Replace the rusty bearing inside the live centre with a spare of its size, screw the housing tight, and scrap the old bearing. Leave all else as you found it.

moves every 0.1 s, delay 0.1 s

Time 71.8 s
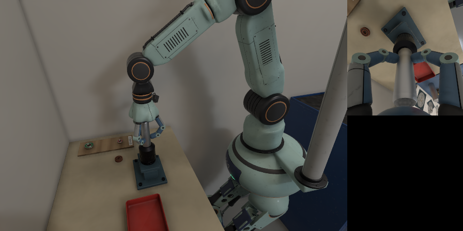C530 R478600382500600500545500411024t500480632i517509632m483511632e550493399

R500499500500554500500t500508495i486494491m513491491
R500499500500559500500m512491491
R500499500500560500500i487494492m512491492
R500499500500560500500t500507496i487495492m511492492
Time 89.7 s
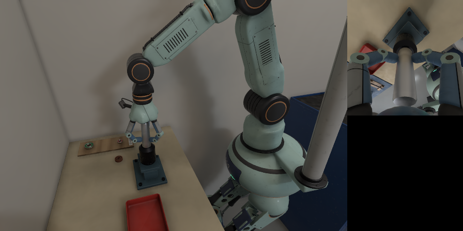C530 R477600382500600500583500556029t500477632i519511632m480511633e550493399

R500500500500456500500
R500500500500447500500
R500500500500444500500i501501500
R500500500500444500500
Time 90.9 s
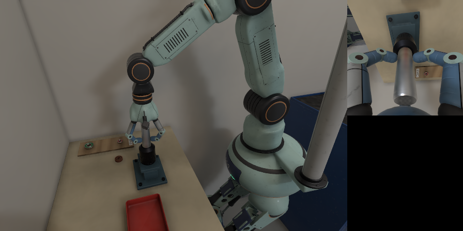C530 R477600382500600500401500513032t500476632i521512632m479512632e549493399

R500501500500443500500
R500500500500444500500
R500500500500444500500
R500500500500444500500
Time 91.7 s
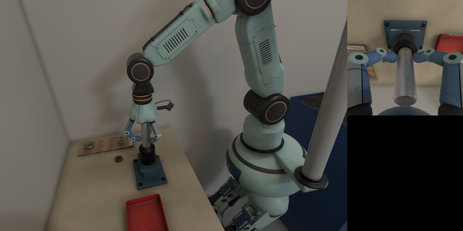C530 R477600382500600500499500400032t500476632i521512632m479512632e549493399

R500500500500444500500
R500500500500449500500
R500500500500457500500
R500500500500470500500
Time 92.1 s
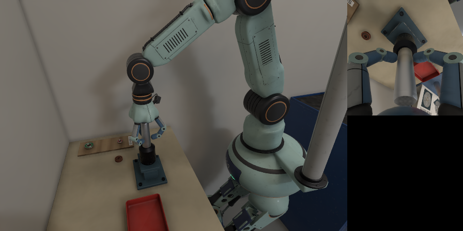C530 R477600382500600500568500426032t500476632i521512632m479512632e549493399

R500500500500487500500
R500500500500497500500
hold
hold
hold
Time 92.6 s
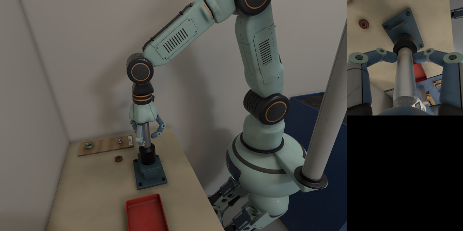C530 R477600382500600500576500435032t500476632i521512632m479512632e549493399

hold
hold
R500501500
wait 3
R500500500500501500500t500505500i492495500m504498500
R500500500500502500500
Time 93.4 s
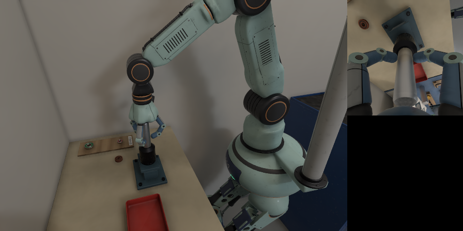C530 R477601382500600500576500435032t500476632i521512632m479512632e549493399

R500500500500505500500i496498500m504498500
R500500500500510500500t500501499i497499498m503498498
R500500500500520500500t500507495i490495492m510494493
R500500500500531500500t500511492i484491487m516491488
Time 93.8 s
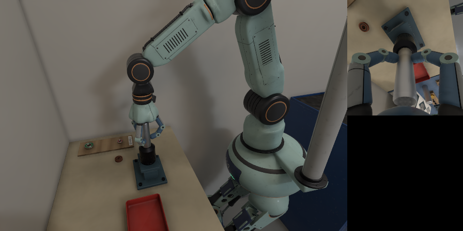C530 R477601382500600500568500426026t500479633i518510633m482511633e549493399

R500500500500544500500t500509495i487494491m512492492
R500499500500552500500i486494491m512492492
R500499500500556500500
R500500500500558500500t500510494i484493490m514491490
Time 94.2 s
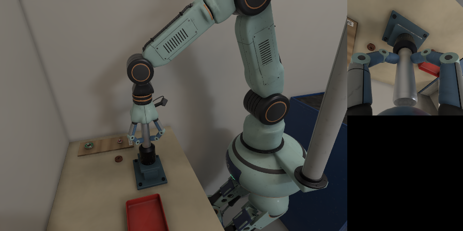C530 R477601382500600500506500400024t500480632i518509632m483511632e549493399

R500500500500558500500t500511493i483492488m515490488
R500499500500557500500t500512493i482491488m516489488
R500499500500558500500
R500500501500558500500
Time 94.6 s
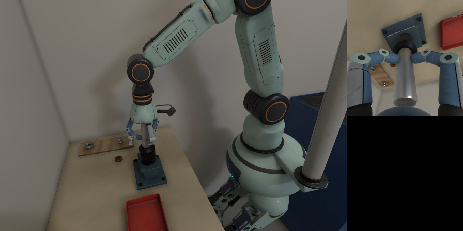C530 R477601382500600500428500430024t500480632i518509632m482510632e549493399

R500500501500558500500
R500500501500558500500
R500500501500558500500
R500500501500558500500
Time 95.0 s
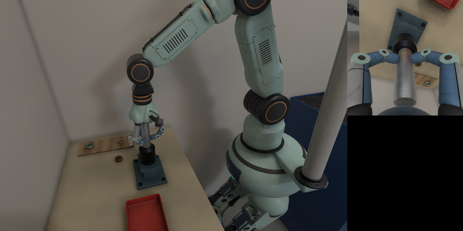C530 R477601382500600500400500509024t500480632i518509632m482510632e549493399

R500500501500558500500
R500500501500558500500
R501500501500558500500i482492487
R501500501500557500500
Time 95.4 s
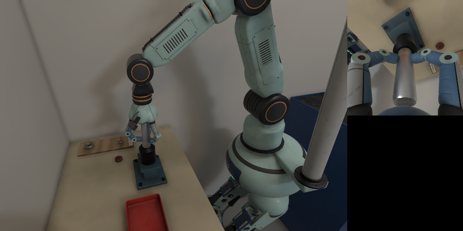C530 R477601382500600500442500582024t500480632i518509632m482510632e549493399

R501500500501553500500
R501500500501548500500
R501500500500542500500
R500500500500537500500
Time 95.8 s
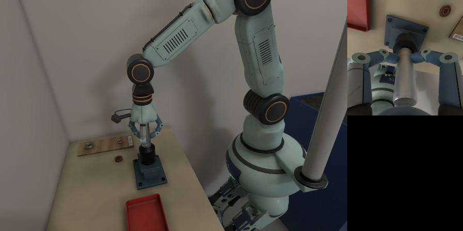C530 R477601382500600500515500599024t500480632i519508632m483511632e549493399

R500500500500531500500i480494487m514487488
R500500500500527500500
R500500501500525500500i478497487m512485488
R500500501500523500500
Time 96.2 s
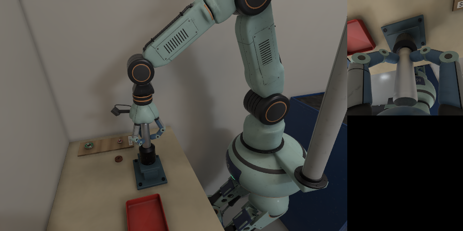C530 R477601382500600500556500583025t500480632i520506632m485513632e549493399

R500500500500521500500t500512492i477499486m512483487
R500500500500520500500
R500500500500519500500i477502486m510480487
R501500500500517500500
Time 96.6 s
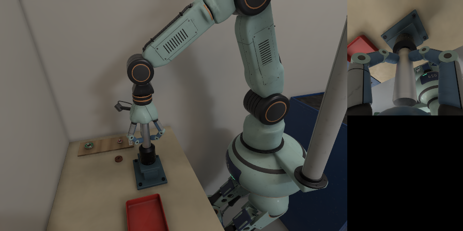C530 R477601383500600500578500563025t500480632i520503632m486516632e549493399

R501500500500515500500i477504487m509476487
R501500499500513500500
R501500499500508500500i479502488m508475486
R500500498500504500500
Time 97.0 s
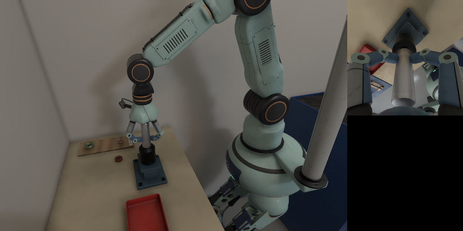C530 R477601383500600500588500547024t500479632i517508631m487517632e549493399

Ri481500489m507474486
hold
Rt500511494i488496493m507481490
R500499498500500500500t500504498i495499498m503495497
R499499498500499500500t500499500i501500500m499501500
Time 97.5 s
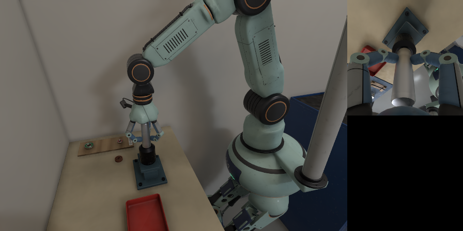C530 R478601383500600500589500546024t500478632i516510631m487516632e549493399

R499498499500500500500t500497500i503502500m497502500
R500497499t500494501i504502500m495502500
R500494499500501500500t500490500i510505500m488502500
R500488500t500493501m490500501
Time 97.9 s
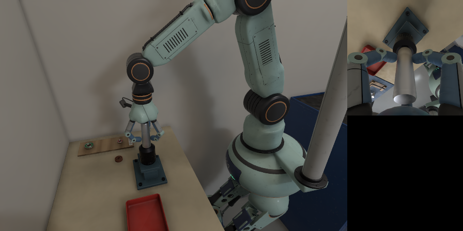C530 R477600382500600500589500546036t500472633i521513632m481518632e550493399

R500475500t500497500i506503501m492498501
R499463500
R498457501500497500500
R495458503500494500500
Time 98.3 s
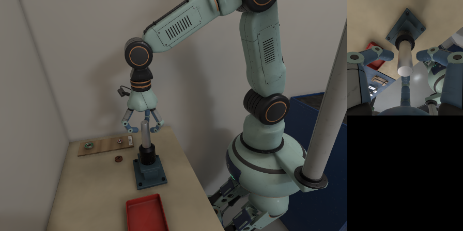C530 R477585383500600500588500547046t500469633i527516633m474516633e555491400

R487469506500492500500
R479483510500491500500
R470502514500489499500
R465517517500487499500
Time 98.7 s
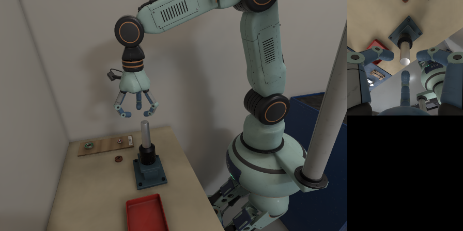C530 R469577387500600500581500559046t500469633i527516633m474516633e551493400

R465529517500486500500
R468535515500486501500
R472539513500486501500
R475543513500486501500
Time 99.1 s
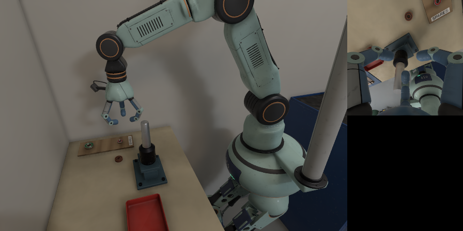C530 R455591394501600500567500574046t500469633i527516633m474516633e536500401

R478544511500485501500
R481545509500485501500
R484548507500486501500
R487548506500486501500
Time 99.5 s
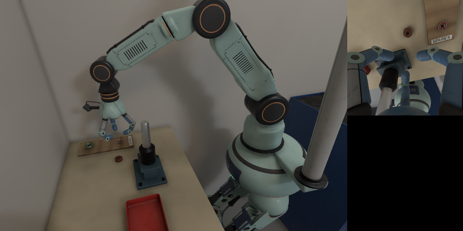C530 R446614398501600500547500588046t500469633i527516633m474516633e523510401

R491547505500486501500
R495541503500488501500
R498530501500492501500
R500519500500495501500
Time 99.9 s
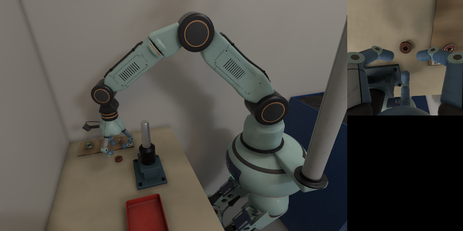C530 R443628399500600500533500594046t500469633i527516633m474516633e515518402

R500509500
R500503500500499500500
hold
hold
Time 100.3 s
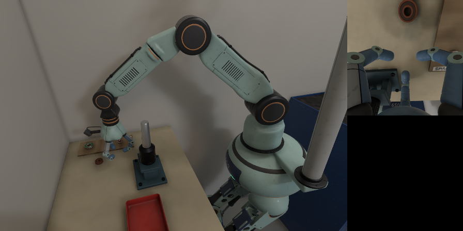C530 R443630399500600500531500595046t500469633i527516633m474516633e514519402

R495498499500498500500
R487496498500495500500
R476499496500491500500
R468504495500488500500
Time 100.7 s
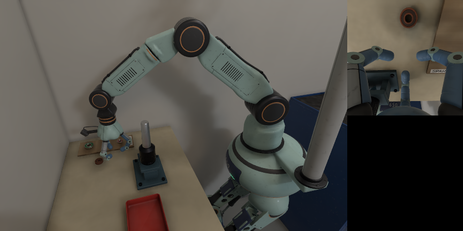C530 R438629398500600500524500597046t500469633i527516633m474516633e512522401

R473507495500490500500
R483507497500493501500
R493504499
R498501499
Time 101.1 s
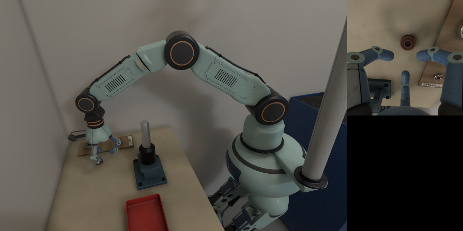C530 R430632397500600500513500599046t500469633i527516633m474516633e506530401

hold
hold
R496502500500494500500
R492505499500488500500
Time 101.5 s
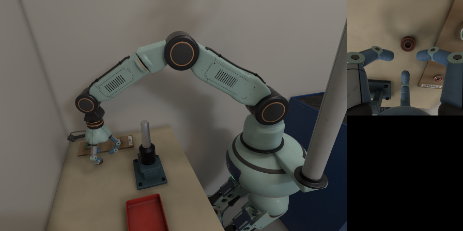C530 R429632397500600500509500600046t500469633i527516633m474516633e506531401

R488510498500481500500
R486514497500477500500
R490516498500484500500
R496515500
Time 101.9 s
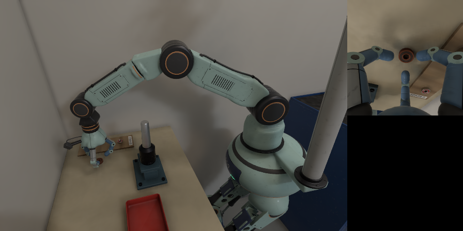C530 R424638396500600500482500598046t500469633i527516633m474516633e502538400

R500511500
R500508500
R500504500500500500500
hold
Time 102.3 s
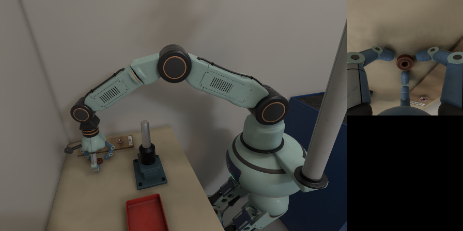C530 R424641396500600500482500598045t500469633i526516632m474516632e501540400

hold
Rt500503500i496497500m504497500
hold
Rt500505500
Rt500505501i496498501m504498501
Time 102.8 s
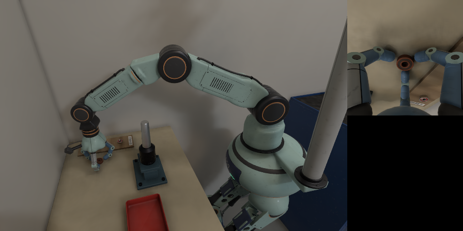C530 R424641396500600500481500598036t500473632i523513632m477513632e501540400

Rm503498501
Rt500503501i496498501m504498501
Rt500503500i496498500m504498500
Rt500503500i498499500m502499500
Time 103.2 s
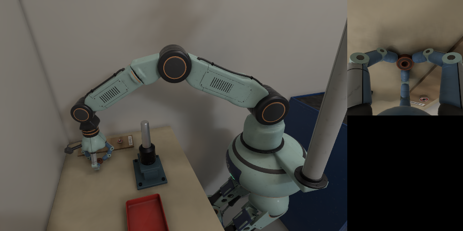C530 R424641396500600500481500598029t500477633i519511633m480511633e501540400

Rt500500499i498499499m502499499
Rt500502498i495497497m505497497
Rt500504497i492495495m509495495
Rt500505497i491495495
R500499500
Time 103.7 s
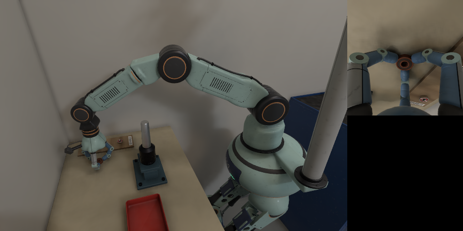C530 R424641396500600500481500598027t500477631i518510631m482510631e501540400

R500493500i492496496
R503484497500501500500
R508476492500503500500
R515473482500505500500
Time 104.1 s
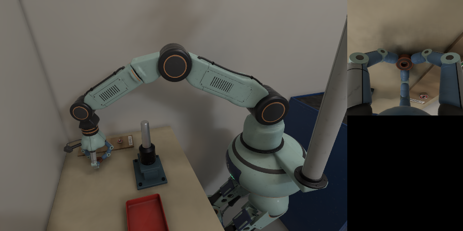C530 R425636395500600500483500598027t500478631i518510631m482510631e503535400

R524474472500506500500
R530478465500507500500
R533483461500507499500
R534486460500507499500
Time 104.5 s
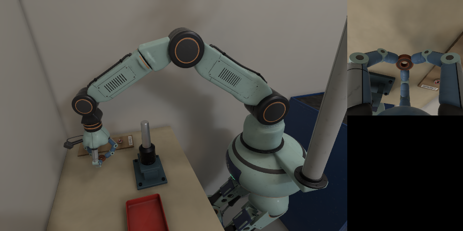C530 R437625380499600500493500600027t500478631i518510631m482510631e513522393

R534489460500507499500
R535492459500507499500
R535494460500507499500
R535495460499508500500
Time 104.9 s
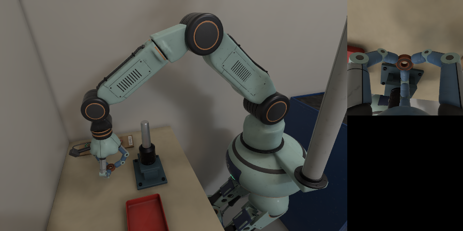C530 R450622365500600501503499600027t500478631i518510631m482510631e522514386

R535496460499508500500
R535497459500507499500
R536499459500507499500
R534502460500507500500
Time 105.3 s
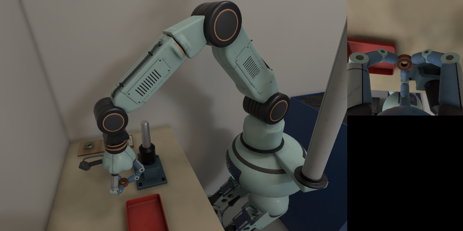C530 R465621347500600500514500599027t500478631i518510631m482510631e529509380

R532504463499506500500
R526506470499505499500t500504498i493495496
R517508480500504499500
R509507490
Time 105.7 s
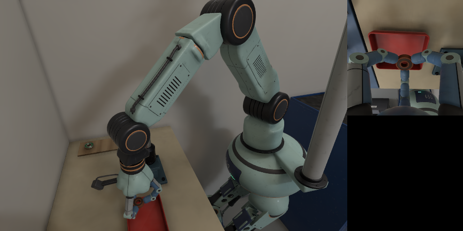C530 R478623333500600500523500597027t500478631i518510631m482510631e533509374

hold
R500500500499500500500
hold
R500500500
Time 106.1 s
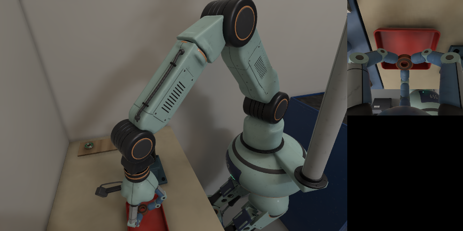C530 R479624331500600500524500597027t500477631i518510631m482510631e533509374

R499503500
R497508501500501500500
R495516502
R495526502
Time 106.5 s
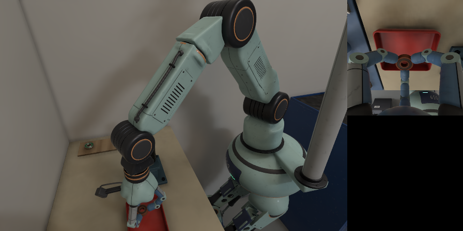C530 R478626331500600500524500597027t500477631i518510631m482510631e531511373

R497529501
R499524501
R500517501
R500512500
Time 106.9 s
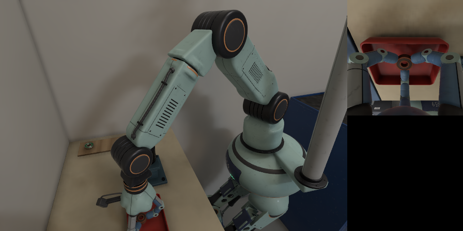C530 R477637332500600500525500597027t500477631i518510631m482510631e526516370

R500507500
R500503500
hold
hold
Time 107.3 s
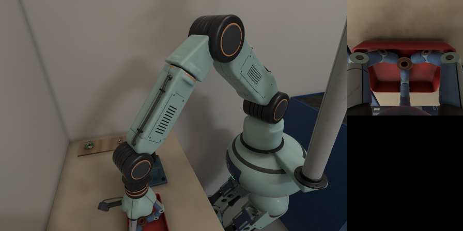C530 R477640332500600500525500597027t500477631i518510631m482510631e526517370

Rt500503499i494497498m506497497
R500498500t500501499i498499499m502499499
R500494500t500499500i501500500m499500500
R500488500t500497500i503501500m497502500
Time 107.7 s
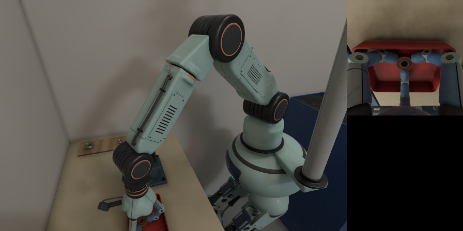C530 R477639332500600500525500597029t500476632i519510632m481510632e526516370

R500476500t500495501i504502500m496503500
R500464500t500489504i515510509m484510509
R502456501t500488509i513509510m487508510
R505454503t500489509m490506508
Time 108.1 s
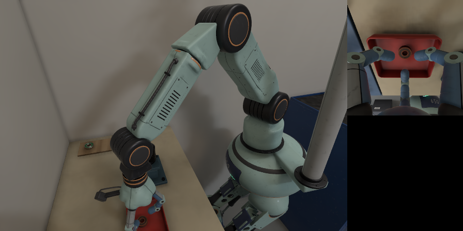C530 R477625332499600500525500597054t500466637i531518639m469518639e532510374

R510454507t500492506
R514456510t500498502
R516461512i501500500
R517468513t500500499
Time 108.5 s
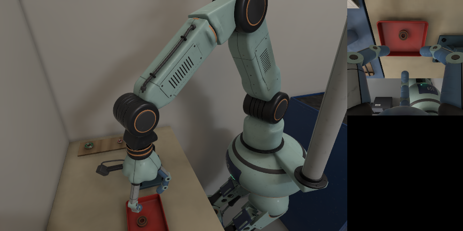C530 R483606336499600499525501597063t500460643i534520642m465520642e542500382

R513480510t500500499
R508489506
R504496502
hold
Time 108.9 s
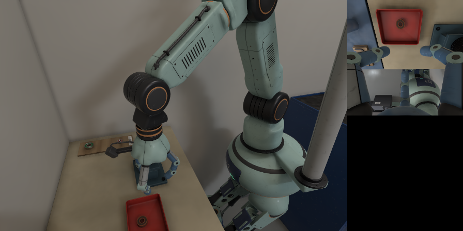C530 R487600339500600500525500597064t500460642i535520642m465520642e547496385

R500500500
hold
hold
hold
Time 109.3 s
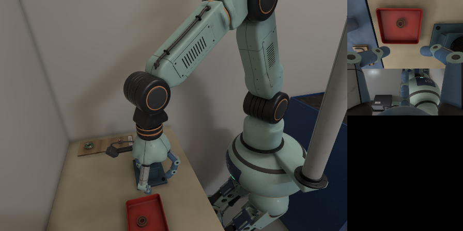C530 R487600339500600500525500597064t500460642i535520642m465520642e547496385

hold
hold
hold
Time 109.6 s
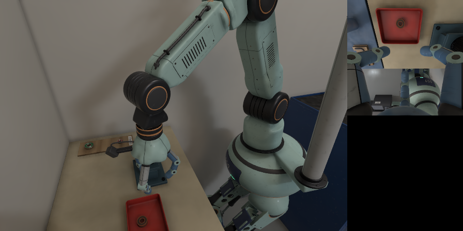C530 R487600339500600500525500597064t500460642i535520642m465520642e547496385

hold
hold
hold
hold
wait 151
done
